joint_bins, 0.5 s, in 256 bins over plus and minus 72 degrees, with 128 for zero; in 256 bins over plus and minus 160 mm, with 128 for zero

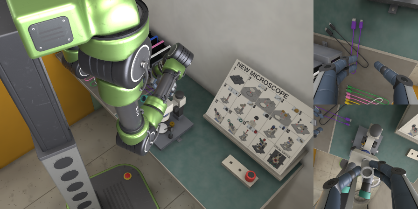R joints -37 1 105 39 -105 96, 349 60 1009, 3 -2 -100, 66 -75 4, 19, tips 0 -18 144, 12 16 145, -12 21 146. L joints 20 -9 86 1 -106 2, 340 315 826, 17 7 -98, -91 -37 -18, 38, tips 0 28 146, 12 -27 146, -12 -27 147. Torso joints 809. Base. Camera -59 -692 1991, 28 56 -78, 89 -45 0

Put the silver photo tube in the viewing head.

128 129 127 128 127 127 10 128 124 130 128 132 130 128 130 129 128 128 128 128 128 128 77 128 128 128 128 128 128 128 128 128 128 128 128 128
